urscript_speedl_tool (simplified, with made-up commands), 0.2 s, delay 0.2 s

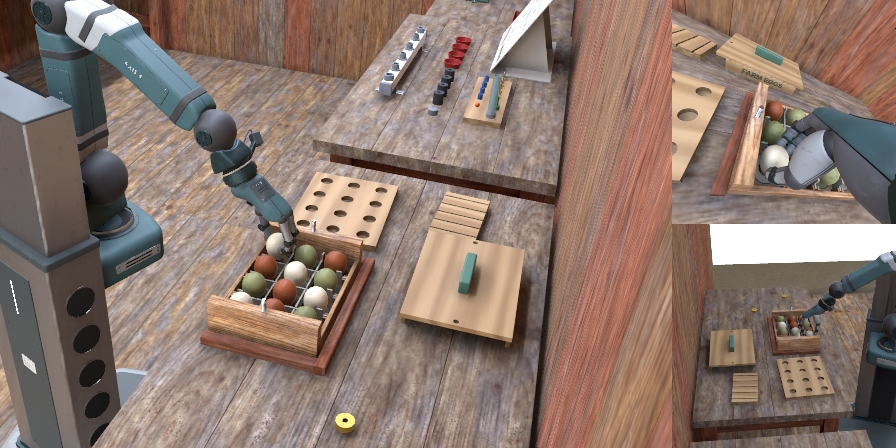R -67 788 1174, 8 98 19, 76 6 -65, 32, tips 15 23 125, 21 72 125, 4 70 126. Base. Camera 858, 3 54 84, 100 -6 0

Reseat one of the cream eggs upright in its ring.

speedl(in_tool([-0.002, 0.001, 0.010, -0.02, -0.01, -0.02]), a=5)
rq_move(208)
set_thumb([0.000, 0.000, 0.000])
set_index([0.000, 0.000, 0.000])
set_middle([0.000, 0.000, 0.000])
set_base([0.000, 0.000, 0.00])
